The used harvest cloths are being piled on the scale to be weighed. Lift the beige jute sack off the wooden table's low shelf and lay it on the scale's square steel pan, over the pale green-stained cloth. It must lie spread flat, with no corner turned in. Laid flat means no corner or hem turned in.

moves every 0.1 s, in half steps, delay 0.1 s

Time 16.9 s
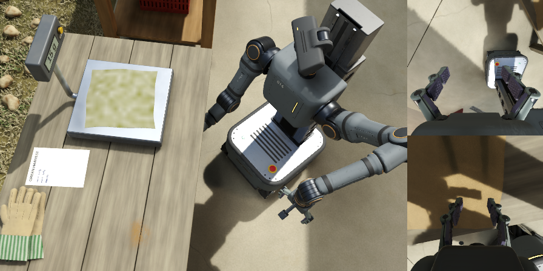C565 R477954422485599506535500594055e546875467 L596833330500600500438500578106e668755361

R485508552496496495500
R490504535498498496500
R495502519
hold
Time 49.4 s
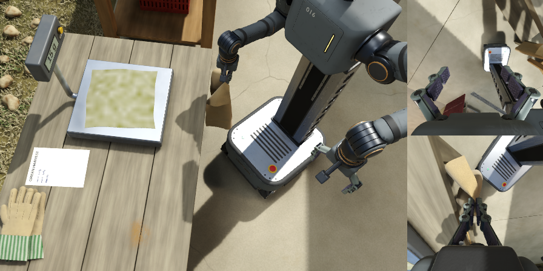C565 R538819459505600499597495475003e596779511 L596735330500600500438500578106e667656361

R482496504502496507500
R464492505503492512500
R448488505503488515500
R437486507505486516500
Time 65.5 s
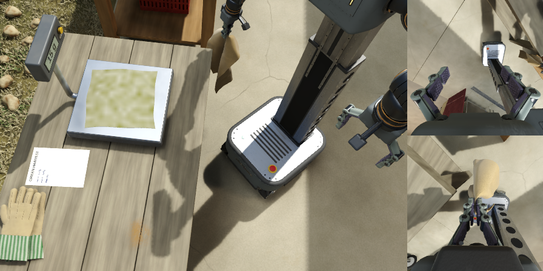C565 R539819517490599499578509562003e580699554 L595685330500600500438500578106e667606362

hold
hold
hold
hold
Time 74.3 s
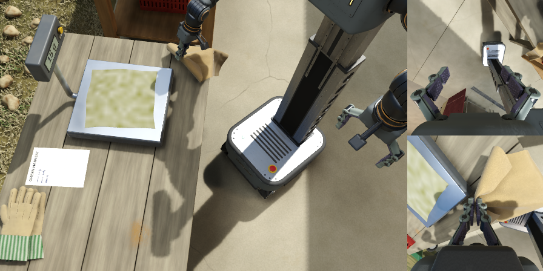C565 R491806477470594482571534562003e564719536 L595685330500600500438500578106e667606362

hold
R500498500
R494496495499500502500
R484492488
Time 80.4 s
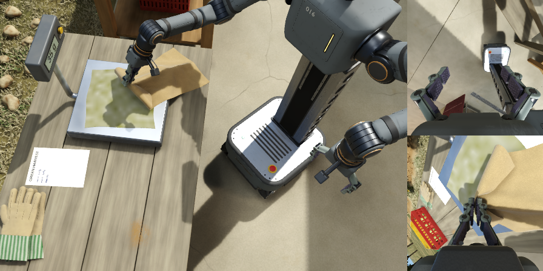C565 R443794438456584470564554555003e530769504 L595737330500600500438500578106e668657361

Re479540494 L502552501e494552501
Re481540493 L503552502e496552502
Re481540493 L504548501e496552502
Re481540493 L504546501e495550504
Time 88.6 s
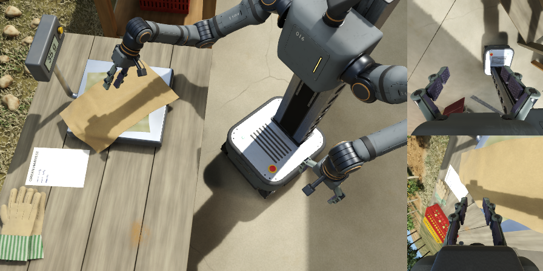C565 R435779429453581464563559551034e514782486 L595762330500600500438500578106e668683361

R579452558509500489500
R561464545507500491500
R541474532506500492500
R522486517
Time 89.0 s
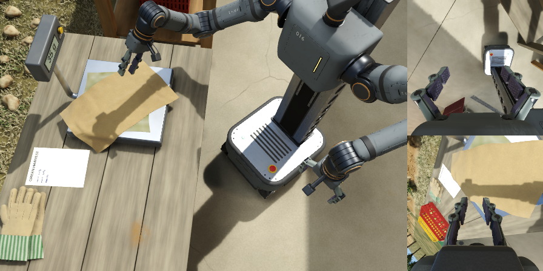C565 R447772437458585468566553553034e513781496 L596762330500600500438500578106e668683361

hold
hold
hold
R502508504501500498500
R499524507502500497500
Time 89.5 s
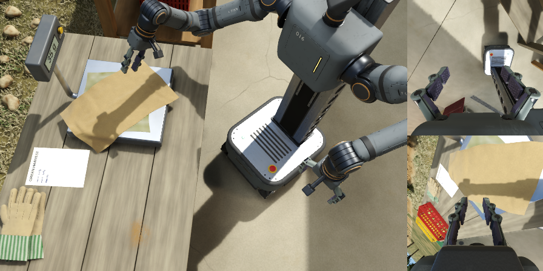C565 R449771439459586469567551554034e512780497 L595762330500600500438500578106e668683361

R496552512505500494500
R495576516506500492500
R493594519509500489500
R493602522509500489500
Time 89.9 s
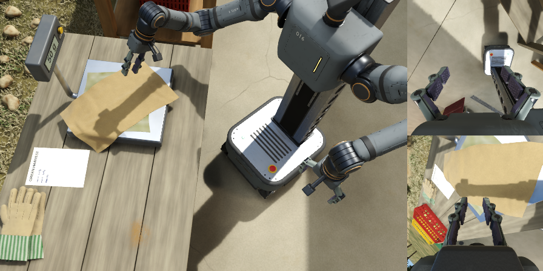C565 R448778440462588471568548555034e514782499 L595762330500600500438500578106e668683361

R493604522508500486500
R493604522507500488500
R494598521507500488500
R495588519507500491500
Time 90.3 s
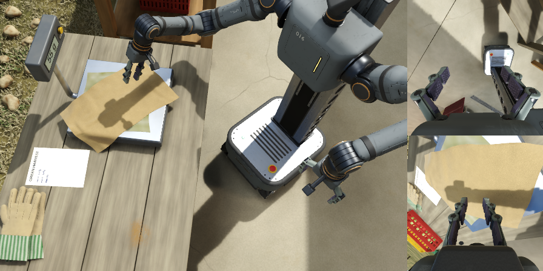C565 R447795443469592475572540557034e518786502 L595762330500600500438500578106e668683361

R496566515
R500544510504500495500
R501522506
hold
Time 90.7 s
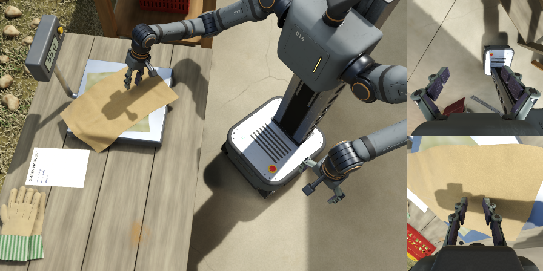C565 R446808446473594478573535558034e520788503 L595762330500600500438500578106e668683361

hold
hold
hold
hold
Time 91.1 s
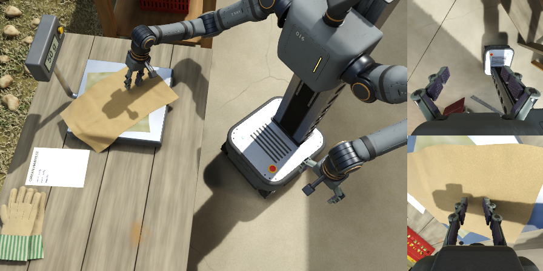C565 R446809446474594478574534559034e520789503 L595762330500600500438500578106e668683361

hold
R503496500
hold
hold
hold
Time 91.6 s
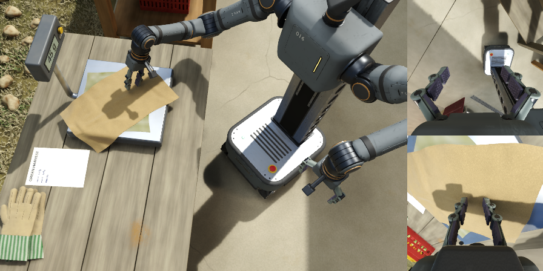C565 R446809446474594478574534558034e520789503 L595762330500600500438500578106e668683361

hold
R502504501
R502508501
R502512501
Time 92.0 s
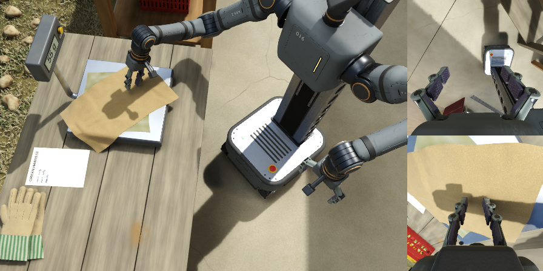C565 R446809446474594478574534558034e520789503 L595762330500600500438500578106e668683361

R502512501
R502512501
R502498501
hold
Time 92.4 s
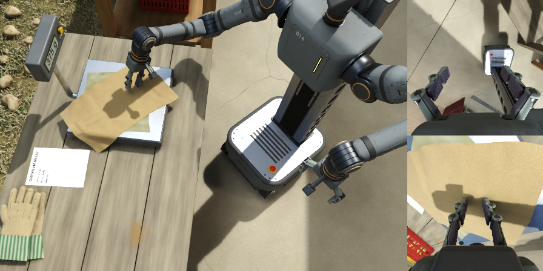C565 R446811446474594478574534559034e521789503 L596762330500600500438500578106e668683361

hold
hold
hold
hold
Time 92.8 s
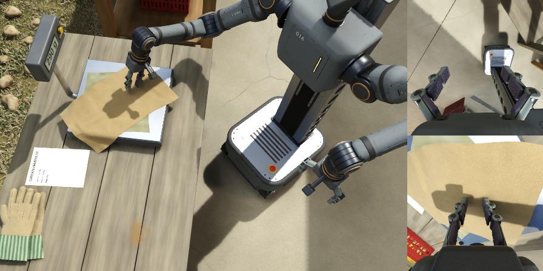C565 R446811446474594478574534559034e521789503 L595762330500600500438500578106e668683361

hold
R500500503
R505500509
R513500515
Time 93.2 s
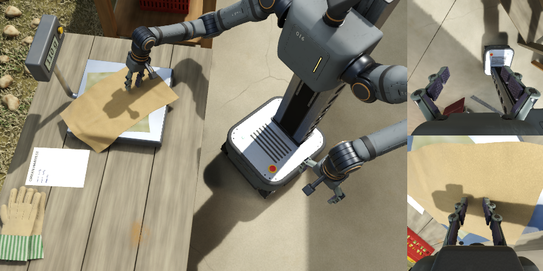C565 R446811446474594478574534558034e521789503 L595762330500600500438500578106e668683361

R518500522
R522500527
R522500527
R522496524
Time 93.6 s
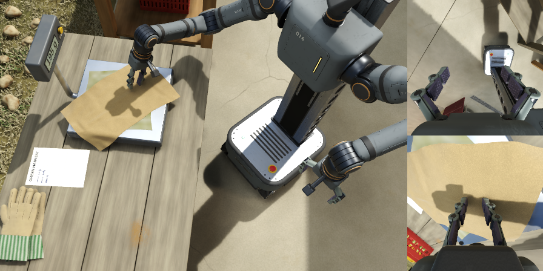C565 R448811448473594478574534558034e522789508 L595762330500600500438500578106e668683361

R515478517
R508460509
R502462504
R502474501
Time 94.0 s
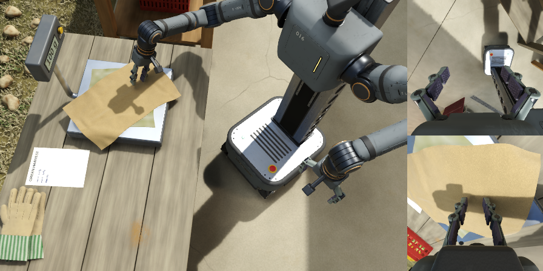C565 R451809451473594478574534558034e522786514 L595762330500600500438500578106e668683361

hold
hold
hold
hold
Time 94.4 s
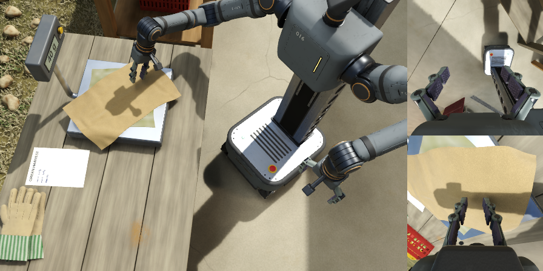C565 R451805452474594478574534558034e521785513 L595762330500600500438500578106e668683361

hold
hold
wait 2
R506486499499500502540
R512470497496500505540
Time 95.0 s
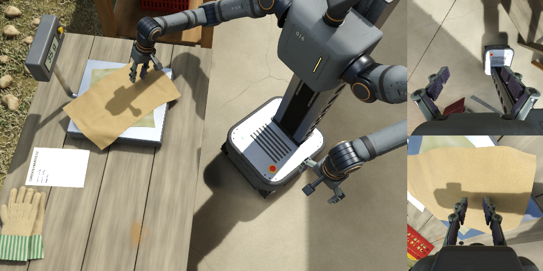C565 R451805452474594478574534558034e521785513 L595762330500600500438500578106e668683361

R521440493493500509540
R530414490490498513540
R537394488488498516540
R541384489488500519540
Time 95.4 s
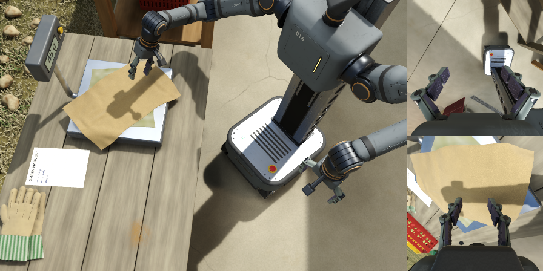C565 R454796450469592475571540557064e520782517 L595762330500600500438500578106e668683361

R543380487487500520536
R541380486487500520500
R538388487487500520500
R536400490488500519500
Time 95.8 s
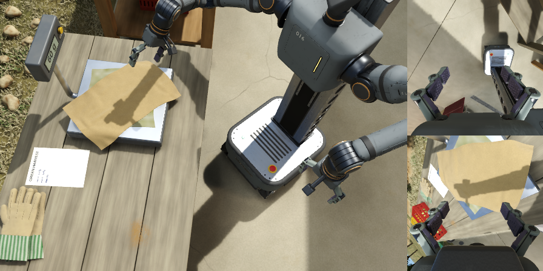C565 R460776448458585469566552554106e518772525 L595762330500600500438500578106e668683361

R528424494490500513500
R521448496493500509500
R511472499
R506486499
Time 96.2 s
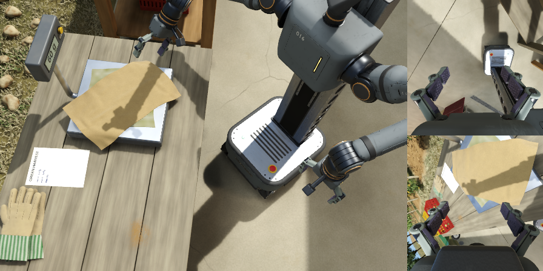C565 R464765447452581465562559551106e516764530 L596762330500600500438500578106e667683361

hold
hold
hold
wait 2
R502500504
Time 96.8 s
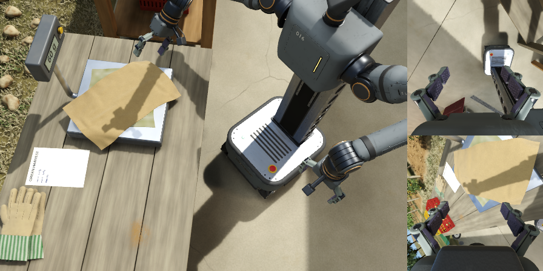C565 R465763446451580464562560551106e516763530 L595762330500600500438500578106e668683361

hold
hold
hold
hold
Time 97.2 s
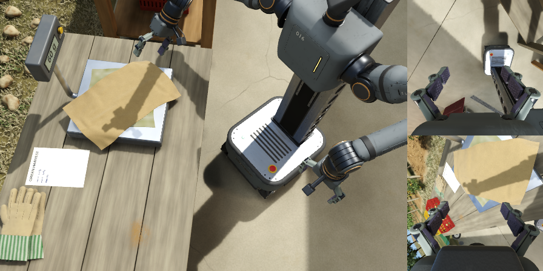C565 R465764447451580464562560551106e516762531 L595762330500600500438500578106e668683361

hold
hold
hold
hold
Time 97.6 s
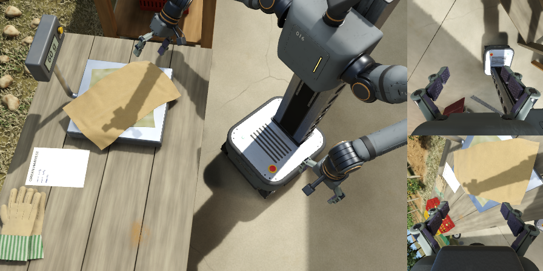C565 R465764447451580464562560551106e516762531 L595762330500600500438500578106e668683361

hold
hold
hold
hold
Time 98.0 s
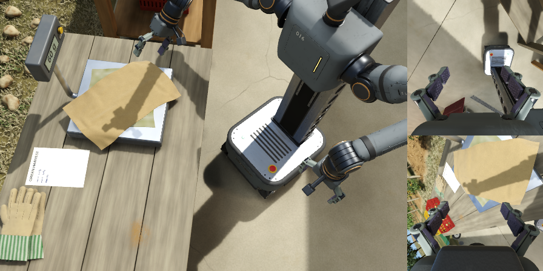C565 R465764447451580464562560551106e516762531 L595762330500600500438500578106e668683361

done
